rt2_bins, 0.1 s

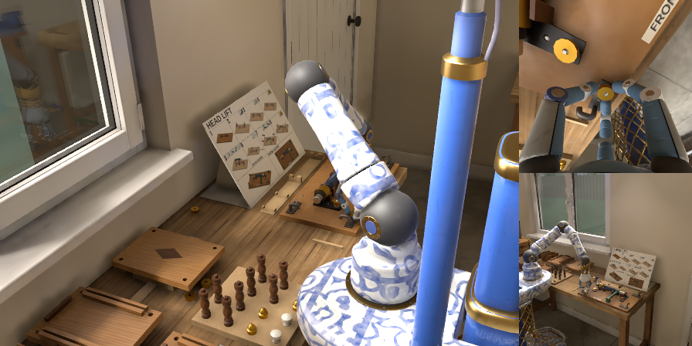R 249 -379 42, 1 0 -100, -100 7 -1, 26, tips 0 -21 146, 18 9 146, -18 11 146. Base. Camera -152 901 893, 43 -77 -47, -89 -46 -5

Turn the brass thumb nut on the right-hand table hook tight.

0 128 128 128 127 128 172 209 128 128 128 128 128 128 128 128 128 128 128 128
